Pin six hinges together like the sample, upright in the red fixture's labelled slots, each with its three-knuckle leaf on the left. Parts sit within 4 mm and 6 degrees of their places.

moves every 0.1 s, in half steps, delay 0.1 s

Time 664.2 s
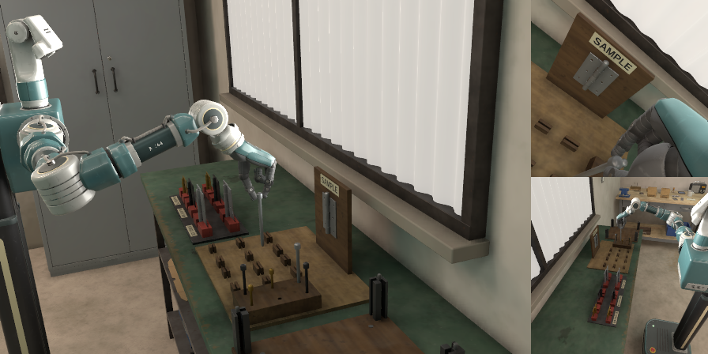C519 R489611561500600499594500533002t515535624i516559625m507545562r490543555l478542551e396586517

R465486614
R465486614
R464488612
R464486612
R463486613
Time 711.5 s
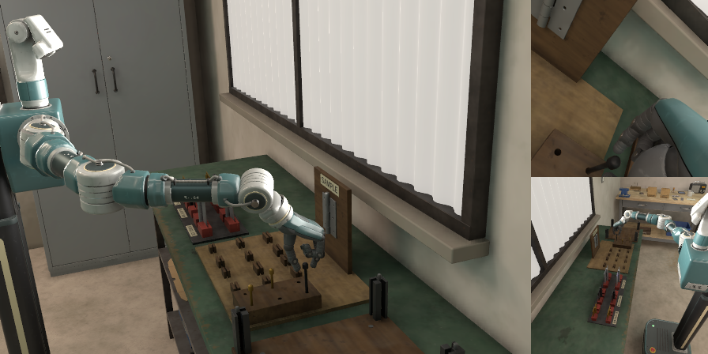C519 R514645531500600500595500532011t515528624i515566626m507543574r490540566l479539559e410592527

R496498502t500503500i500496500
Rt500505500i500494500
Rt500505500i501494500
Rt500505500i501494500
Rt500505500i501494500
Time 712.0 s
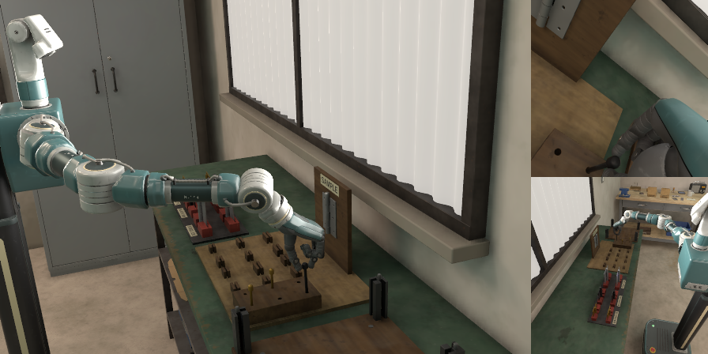C519 R514645531500600500595500532004t515533625i516560626m507543574r490540566l479539559e410592527

Rt500502500i500499500
Rt500505498i501493497
Rt501510496i502488495m500500497r500500497l500500498
Rt501514495i502484494
Rm500500497l501500497
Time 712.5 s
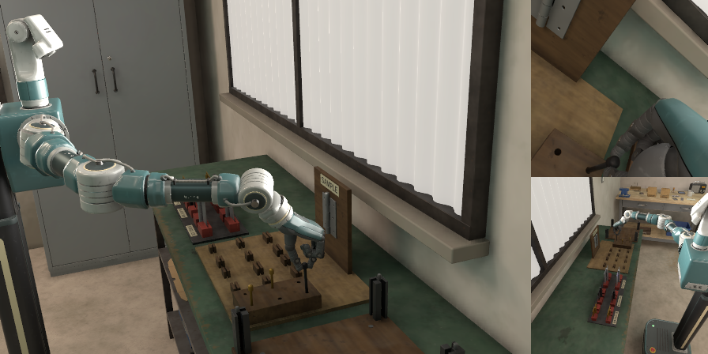C519 R514645531500600500595500532001t515534624i516558625m507543572r490540565l479539558e410592527

Rm500500497r500500497l501500497
Rm500500497
Rm500500497r500500497l500500498
Rm500500497r500500497l500500498
hold
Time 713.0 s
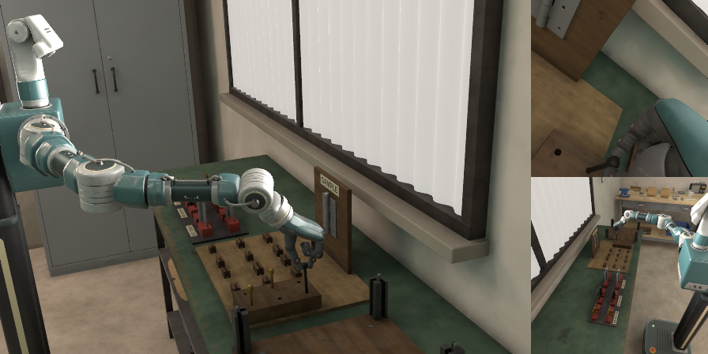C519 R514645531500600500595500532001t515534624i516558625m507544568r491540560l479539554e410592527

Rm500500497r499501497l500501498
R494496503
Rt502514495m500500497l500501498
R496496502
Rm500501498r500501499l500501499
hold
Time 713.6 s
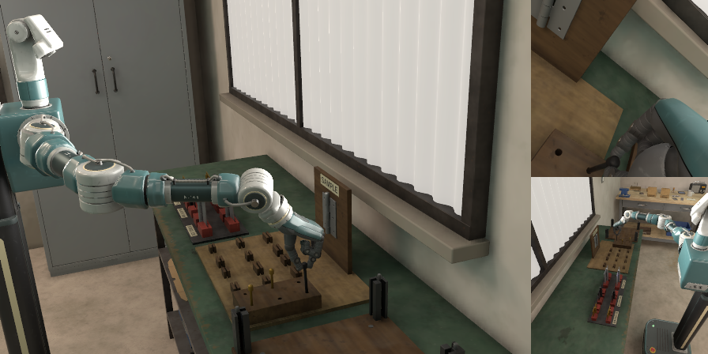C519 R514645531500600500595500532001t515535624i516558625m507544564r490541557l479541552e410591527

R496488502
R496472502t502513496r500501499
R496458502
R496452502
R497456503
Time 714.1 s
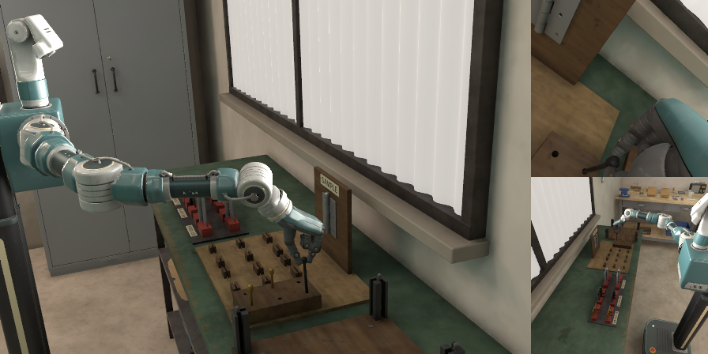C519 R514640531500600500595500532002t515535624i516558625m507545563r490542556l478542551e410590527

R497464503
R497476503
R496488502
hold
hold
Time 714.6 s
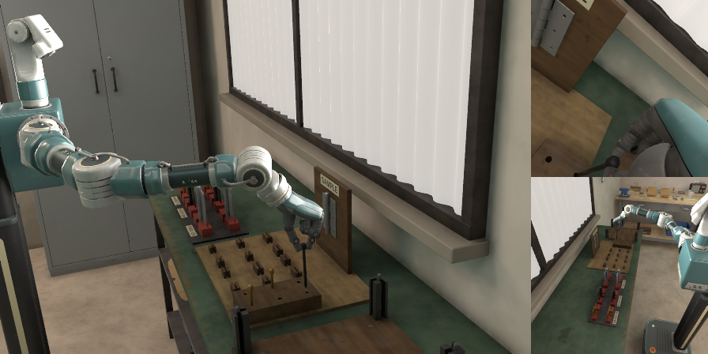C519 R514633531500600500595500532002t515535624i516558625m507545563r490542556l478542551e410588527

R488484519
R477470536
R463464564
R451470582
R444476598
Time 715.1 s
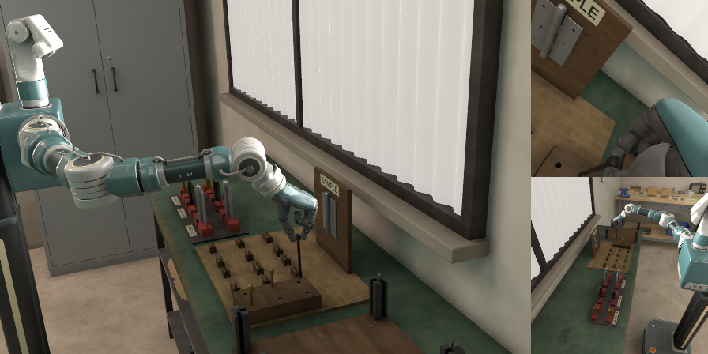C519 R509628540500600500595500532002t515535624i516558625m507545563r490542556l478542551e404587522

R441478601
R441480601
R443480600
R443478600
R443478600
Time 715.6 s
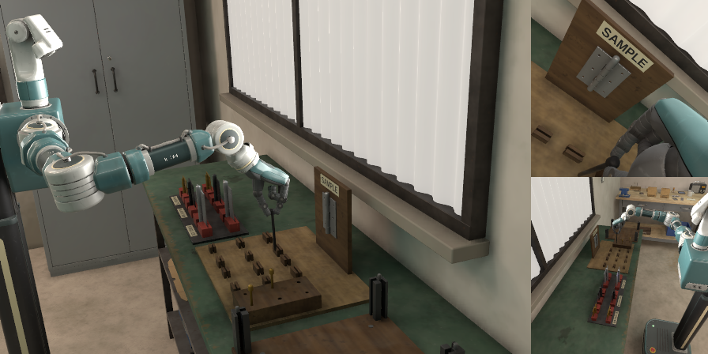C519 R496624563500600500595500532002t515535624i516558625m507545563r490542556l478542551e399586519

R443478600
R443478600
R441478601
R441480601
R443480600
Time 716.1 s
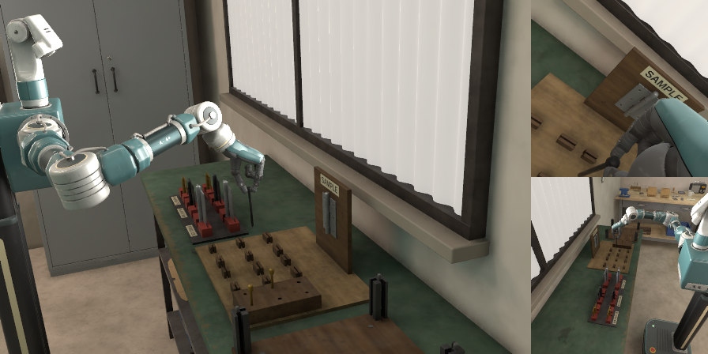C519 R480618591500600500595500532002t515535624i516558625m507545563r490542556l478542551e404586522

R443478600
R443478600
R441478601500498500500
R444480601
R443480603
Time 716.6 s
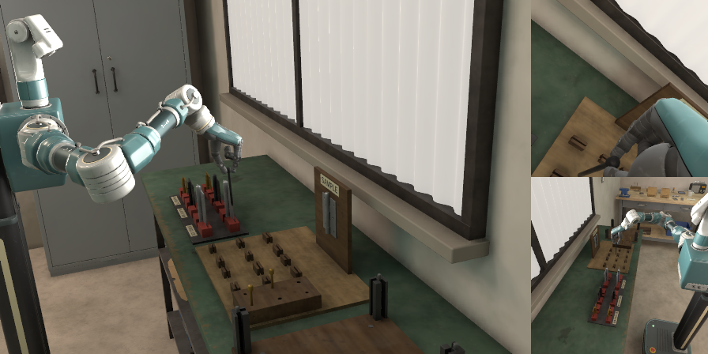C519 R468613613500600500595500532002t515535624i516558625m507545563r490542556l478542551e414586531

R443480600e548444563
R443478600
R441476598
R440484600
R445490597
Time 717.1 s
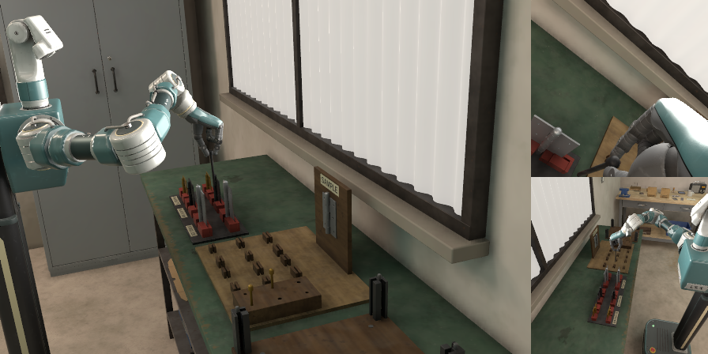C519 R452608642500600500594500533002t515535624i516558625m507545563r490542556l478542551e430575554

R447494592e535478595
R447504592e529482598
R445514594e525488600
R444524595
R444526595
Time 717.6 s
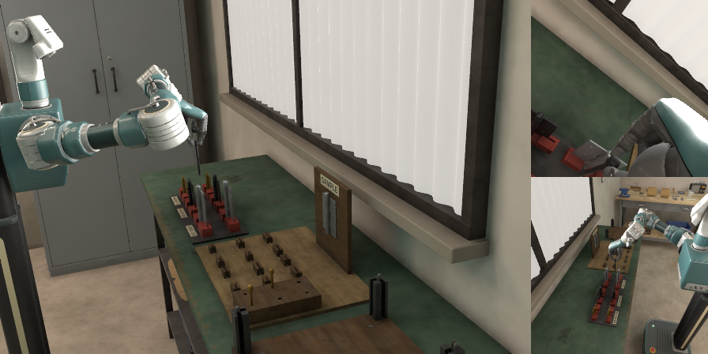C519 R438609666500600500594500533002t515535624i516558625m507545563r490542556l478542551e438571581

R448526588
R456526574501500499500
R471526549
R483526528
R492520512e499504513
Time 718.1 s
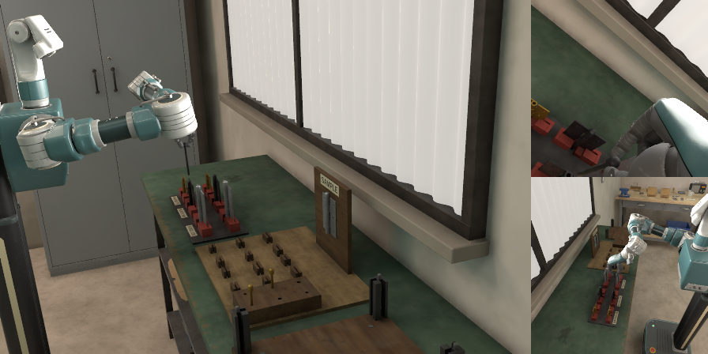C519 R428615683500600500594500533002t515535624i516558625m507545563r490542556l478542551e439573599

R496514504
R496508502
hold
R499502501
R499502501
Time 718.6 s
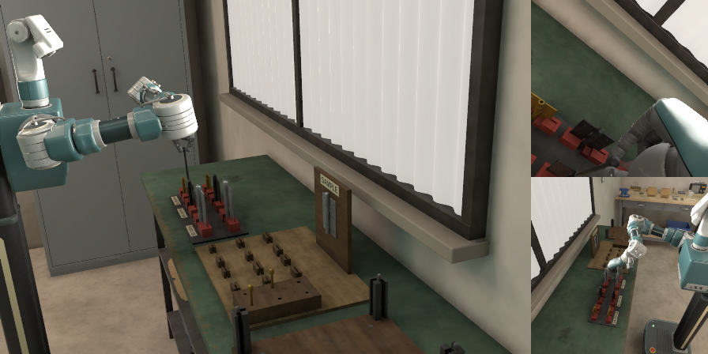C519 R428619685500600500594500533002t515535624i516558625m507545563r490542556l478542551e439574601

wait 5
R499500501
hold
hold
R497500500
hold
hold
R497500500
R497502500
R499502499
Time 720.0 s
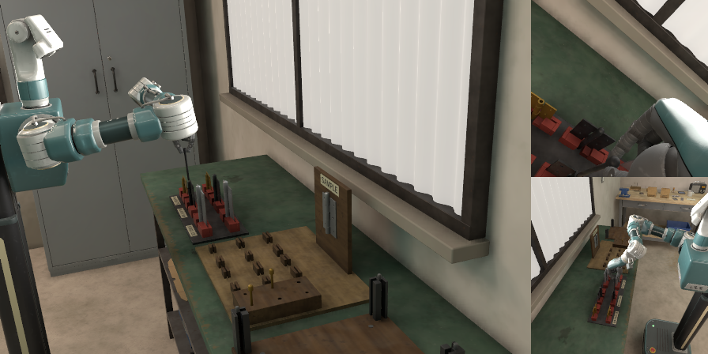C519 R428620684500600500594500533002t515535624i516558625m507545563r490542556l478542551e439574600

R499502499
R499504501
R499506501
R500506500
R500506500
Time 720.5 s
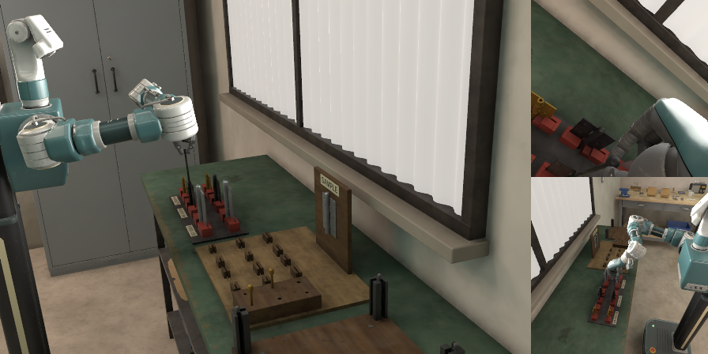C519 R428621684500600500594500533002t515535624i516558625m507545563r490542556l478542551e439575600

R497506500
R496508502
R496508502
R497510500t500514495i502486495r500501500
R497510500
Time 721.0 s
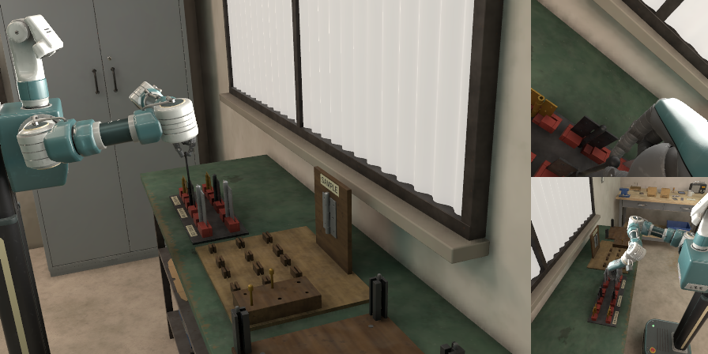C519 R428623684500600500594500533002t515535624i516558625m507545563r490542556l478542551e439576600

R497512500
R496510502
R496512502
R496512502
R496512502
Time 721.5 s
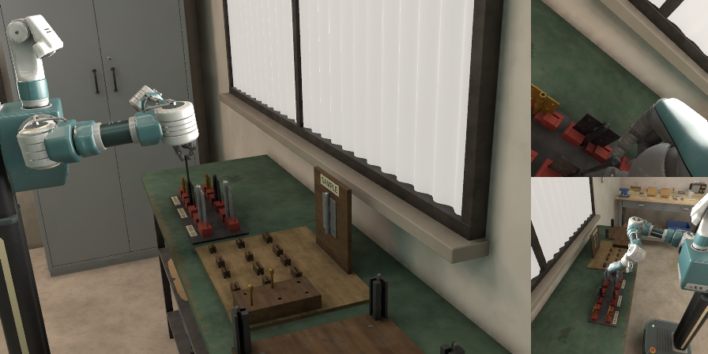C519 R428626684500600500594500533001t514535624i516558626m507545563r490543556l478542551e439578600

R497508500t502513496
R497504500
hold
hold
R499516501
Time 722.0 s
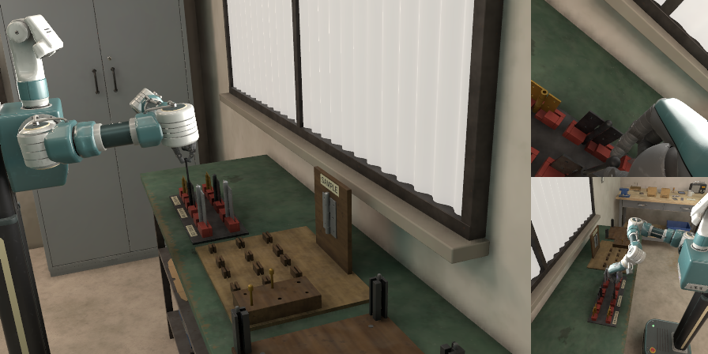C519 R428628684500600500594500533001t514535624i516558625m507545563r490543556l478542551e439579600

R499534501
R499548501
R499550501
R499550501e501524499
R499548501e501518501
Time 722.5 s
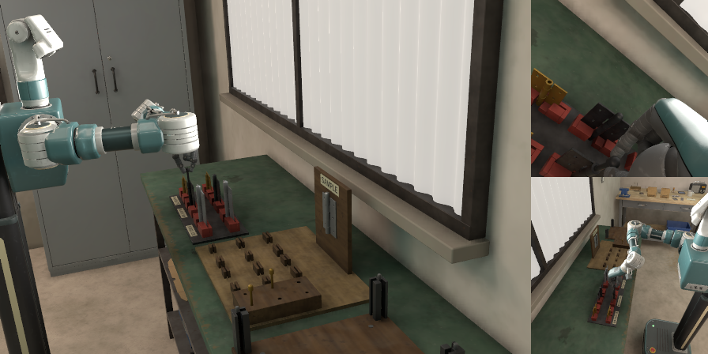C519 R428639684500600500594500533001t515535624i516558625m507545563r490543556l478542551e440585600

R497540500
R496530502
R497516500
hold
hold
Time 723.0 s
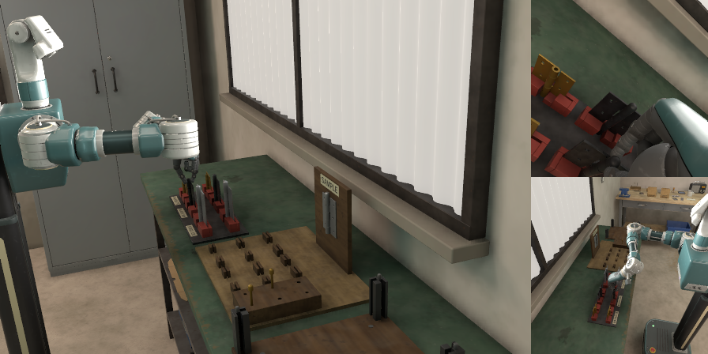C519 R428645684500600500595500533001t515535624i516558625m507545563r490543556l478542551e440588600

hold
Rt501507498i501493498
Rt500499500i500499500
Ri500501500
Rt500498500i500502500
Rt500498500i500502500
Rt500497500i499503500
Rt500497500i499504500
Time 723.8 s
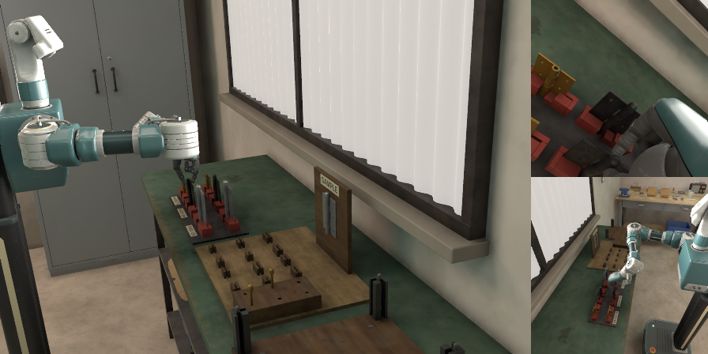C519 R428646684500600500595500533005t514532624i516560626m507545563r490543556l478542551e440589600

hold
hold
Rm500500502r500500503l500499503
Rt501500500m500499507r500500504
Rm499499505r500499503l501498506
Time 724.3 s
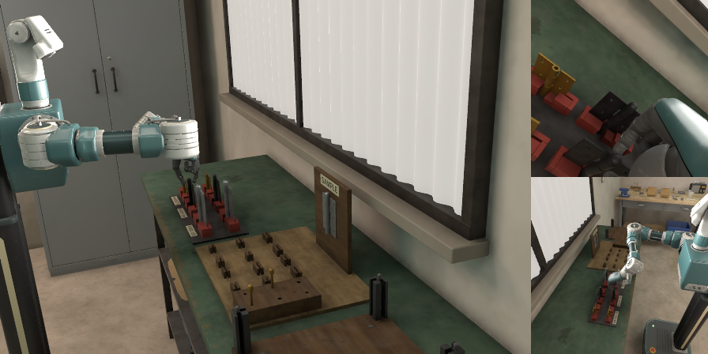C519 R428646684500600500595500533010t514530624i515564626m507545563r490543557l478541552e440589600

R497486503m499498506r500498506
R497466500t500499500m500498504l500500503
R501450487m500499504r500500503l500500502
R510450463r500500502l500500502
R522458436m500501502
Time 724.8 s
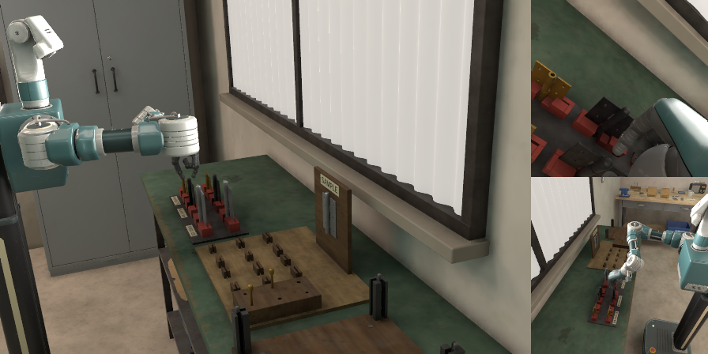C519 R429638682500600500594500533009t515529624i515564626m507542572r490541564l478540558e440584596

R528466411e496476395
R532474398r500499501
R533478394m500501501
R533484397
R533490397
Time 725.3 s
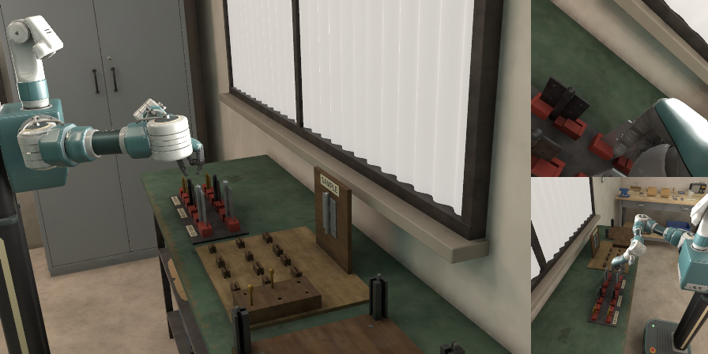C519 R436631661500600501594500533010t515529624i515564626m507543573r490540566l478539559e438581573

R533498397e447504377
R534504393497500500500e436504378
R536506391e425508378
R534508390e415514388
R534508390500500500500e407514397
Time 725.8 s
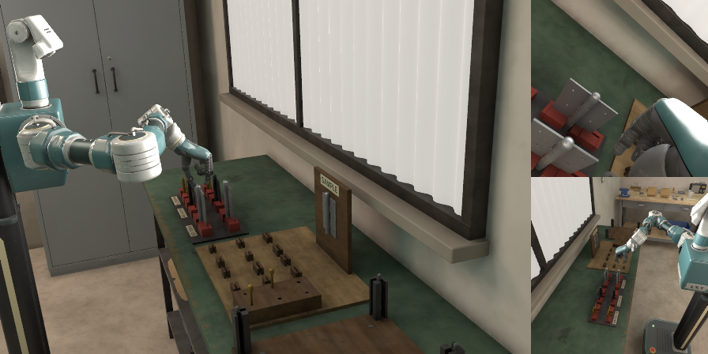C519 R447631630500600500594500533010t515529624i515564626m507543574r490540566l479539559e419583536

R533510391e403514407
R534510393e404510424
R536510391
R536508391
R536508391
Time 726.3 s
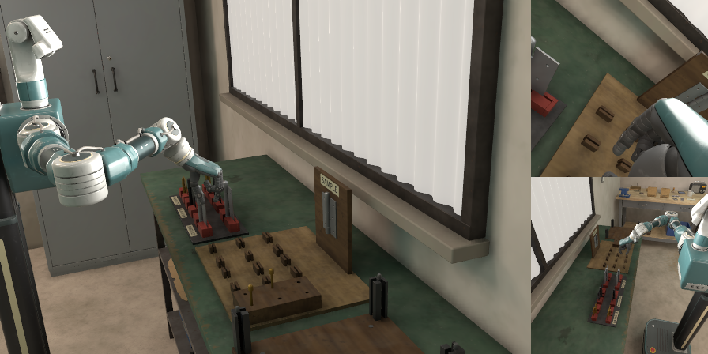C519 R455634605500600500594500533010t515529624i515564626m507543574r490540566l479539559e400585519

R536508391
R536510391
R534510390
R534508390
R534508390499500501500
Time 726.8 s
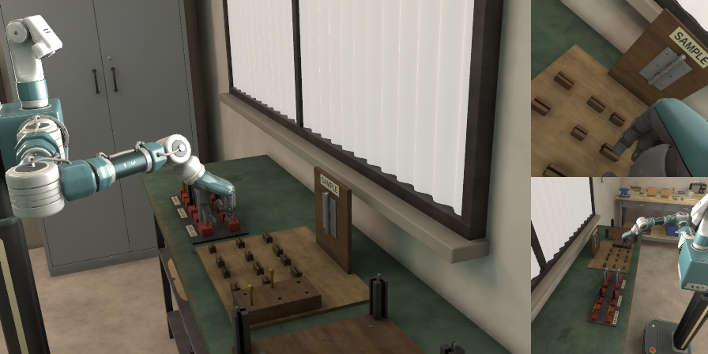C519 R465636576500600500594500533010t515529624i515564626m507543574r490540566l479539559e381586511

R536508391
R536510391e484504493
R536510391e491506497
R536508391e500504500
R534508393e509500503
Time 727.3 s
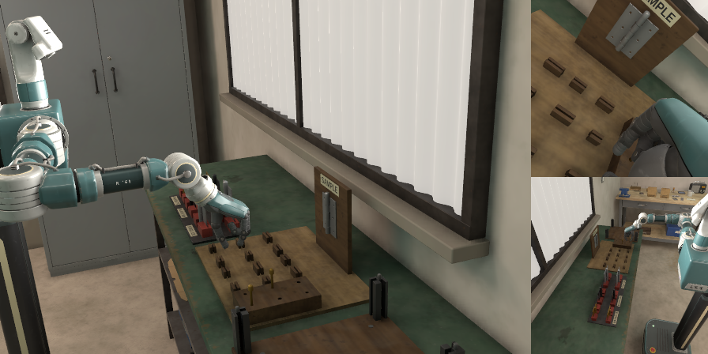C519 R476639544499600500594500533010t515529624i515564626m507543574r490540566l479539559e376587509

R532512398e516500504
R529516410
R522522433
R511526461
R502522486
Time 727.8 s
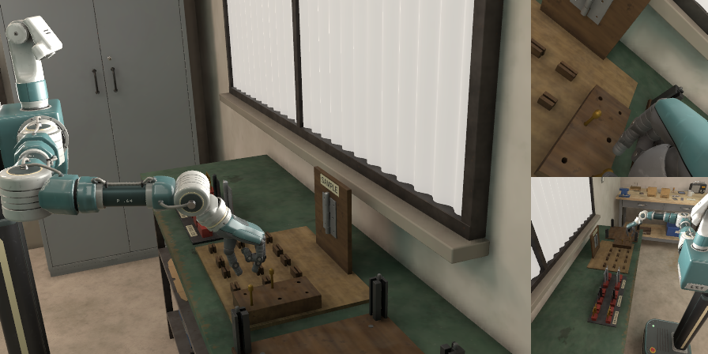C519 R484644522500600500594500533010t515529624i515564626m507543574r490540566l479539559e380587511

R497512497
R497502500
hold
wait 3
R497496503
hold
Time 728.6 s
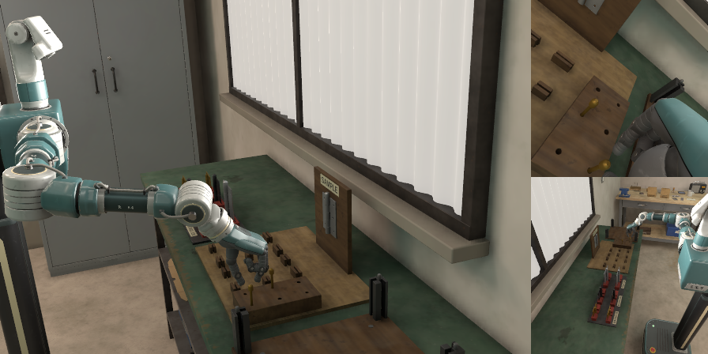C519 R484646520500600500594500533010t515529624i515564626m507543574r490540566l479539559e380587511

R497496503
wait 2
R496510502
R497522503
R497526503
R497520503
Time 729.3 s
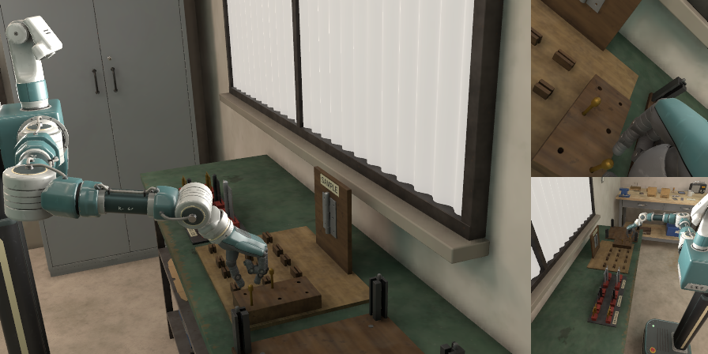C519 R484649521500600500594500533010t515529624i515564626m507543574r490540566l479539559e381587511

R496510502
hold
hold
Rt500502500i500495499
Rt500504501i501493500
hold
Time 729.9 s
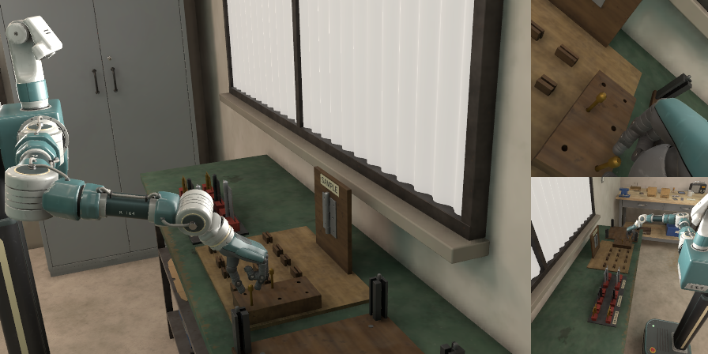C519 R484651521500600500594500533009t515529624i515564626m507543574r490540566l479539559e381587511

Rt500504500i501495500
Rt500506500i501494500
Rt500506500i500498500
Rt500502499i500497499
Rt501507497i501491496m500500499r500500499l500500499
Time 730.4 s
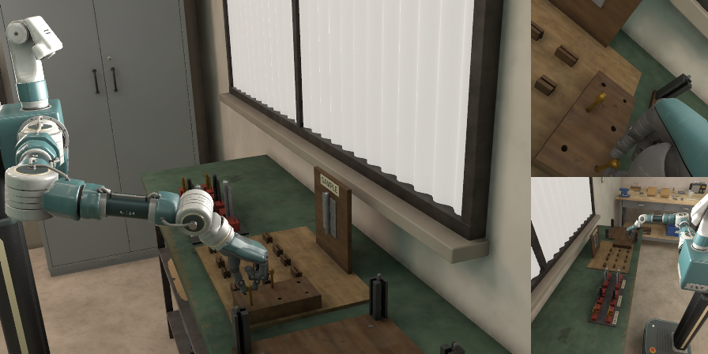C519 R484651521500600500594500533001t515534625i516558627m507543574r490540566l479539559e381587511

Rt502511495i503485494m500500497r500500497l500500497
Rt502515495i503484494l501500497
Rm500500497r500500497
Rm500500497r500500497l501501498
Rm500500497l501500498
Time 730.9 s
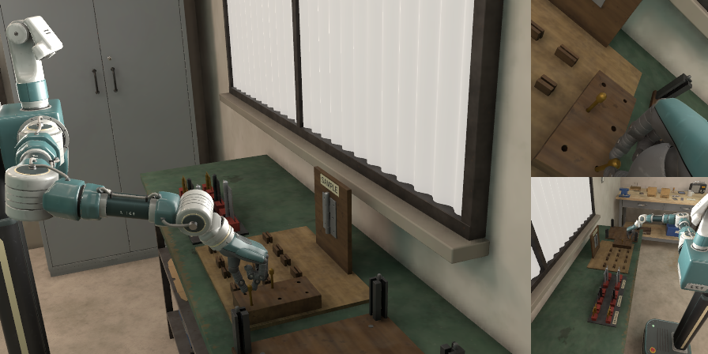C519 R484651521500600500594500533000t515535624i517556626m507543571r490540563l479539557e381587511

Rm500500497r500500497l500500498
Rm500500497r500500497l500500498
R497496503
R497482503m500500497r500501497l500501498
R497466503
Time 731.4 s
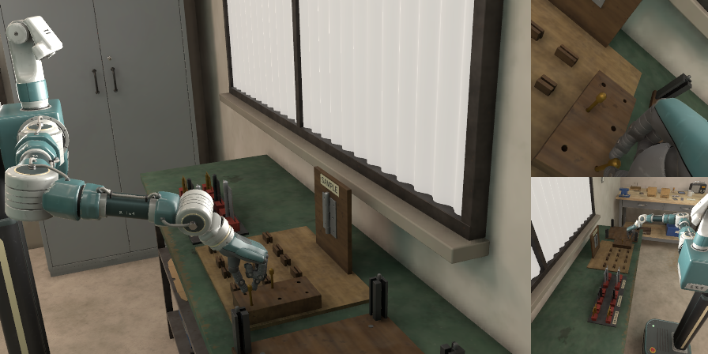C519 R484651521500600500594500533000t515535624i517556626m507544566r491540559l479540553e381587511

R497456500
R496454502m500501498r499501499l500501499
R499460501
R499470501
R497482503r500502499
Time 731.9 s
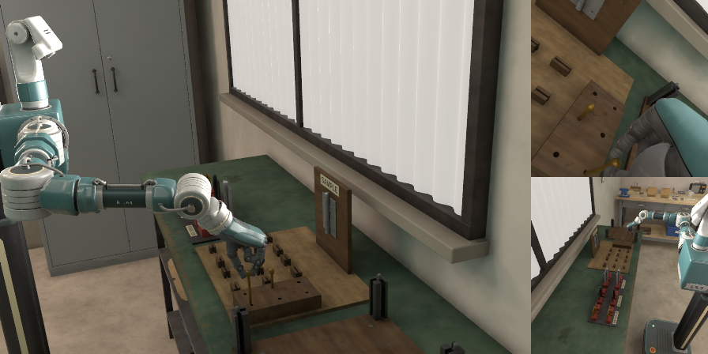C519 R484642521500600500594500533000t515535624i517556626m507544563r490541557l478541552e380587510

hold
hold
hold
R495484517
R489470539
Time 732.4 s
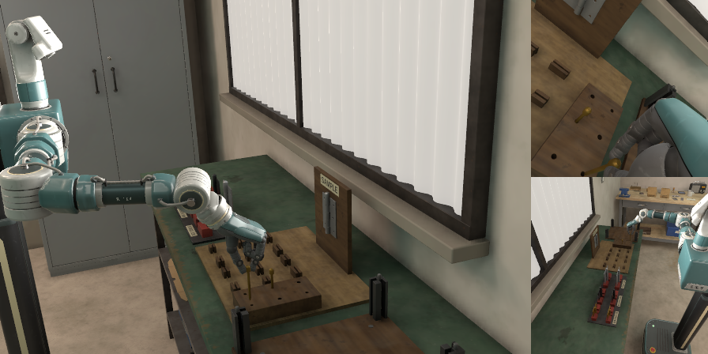C519 R484640521500600500594500533000t515535624i517556626m507545563r490543556l478542551e380587510

R481466570
R476472593
R474478607
R473480611
R473480611
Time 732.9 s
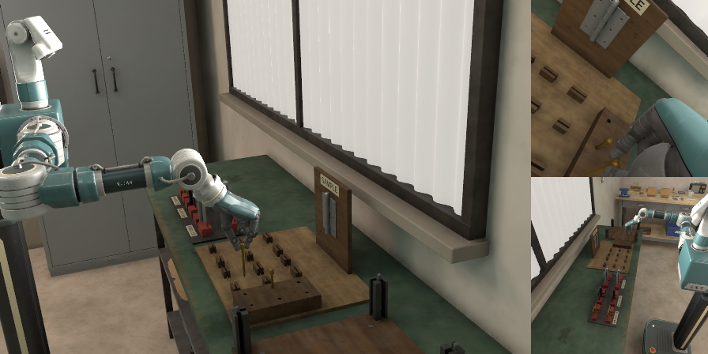C519 R480633539500600499594500533000t515535624i517556626m507545563r490543556l478542551e378586510

R473478611
R471480610
R473480611t503514495
R473480611
R473480611
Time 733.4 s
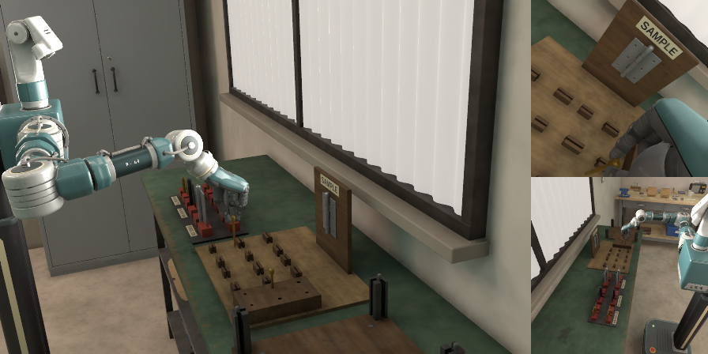C519 R473628570500600500594500533000t515535624i517556626m507545563r490543556l478542551e385586512

R471480610501500499500
R471480610
R473480611
R473480611
R473480611
